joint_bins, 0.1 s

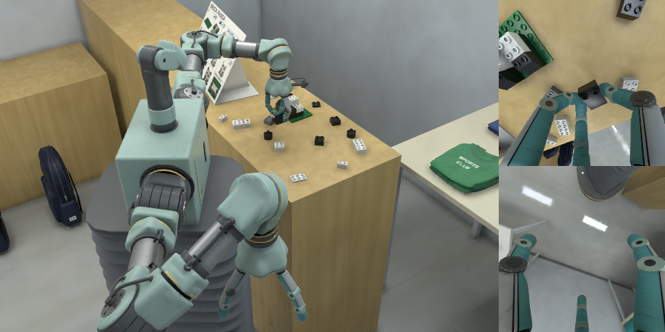R joints 169 81 -130 117 -136 164 118, 277 -441 1246, 0 0 -100, 89 46 0, 142, tips 0 -82 147, 71 41 147, -71 41 147. L joints 68 100 -71 109 -120 104 -79, 291 563 1030, 0 0 -100, 55 -83 0, 18, tips 0 37 146, 5 -4 145, -5 -4 145. Torso joints 438. Base. Camera 328 -1118 2048, -7 80 -59, 100 5 -5

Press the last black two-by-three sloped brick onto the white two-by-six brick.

128 128 128 128 128 128 128 255 128 128 128 128 128 128 128 128 128 137 124 123 117 124 135 145 39 128 128 128 128 128 128 128 128 128 128 128 128 128
